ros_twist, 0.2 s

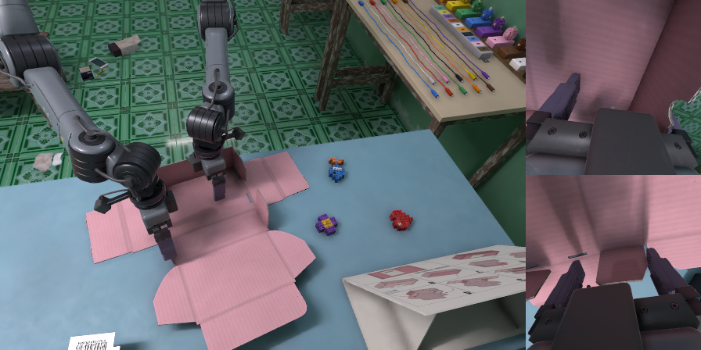R 633 -145 53, 20 -1 -98, 98 -5 20, 94. L 513 20 15, 0 0 -100, -100 3 0, 94. Base. Camera 1027 -154 748, -51 33 -79, 48 88 6

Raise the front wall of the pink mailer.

right_twist: {linear: {x: -0.070, y: 0.000, z: 0.084}, angular: {x: 0.04, y: 0.45, z: -0.02}}
right_gripper: {position: 0.094}
left_twist: {linear: {x: 0.000, y: 0.000, z: 0.000}, angular: {x: 0.00, y: 0.00, z: 0.00}}
left_gripper: {position: 0.094}
cmd_vel: {linear: {x: 0.000, y: 0.000}, angular: {z: 0.00}}
